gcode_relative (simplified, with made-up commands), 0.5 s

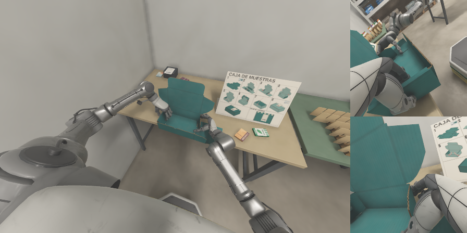R 628 44 815, 20 82 -54, 97 -8 23, 102, tips 9 -8 133, 25 110 135, 7 111 135, -11 111 132. L 589 278 823, 0 0 -100, 2 100 0, 23, tips 16 -35 132, 25 -75 135, 6 -75 135, -11 -77 131. Base. Camera 126 27 1438, 61 22 -76, 33 -94 0

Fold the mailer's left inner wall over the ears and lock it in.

T1 G91 G1 X0.0 Y0.0 Z0.0 A0.0 B0.0 C0.0 S87.4
T2 G91 G1 X0.4 Y-0.2 Z3.6 A0.0 B0.0 C0.0 S0.0
T2 M100 (thumb) 1.6 -10.0 -2.0
T2 M100 (index) -0.2 7.2 -1.0
T2 M100 (middle) 0.2 5.0 0.1
T2 M100 (ring) 0.0 2.5 0.0
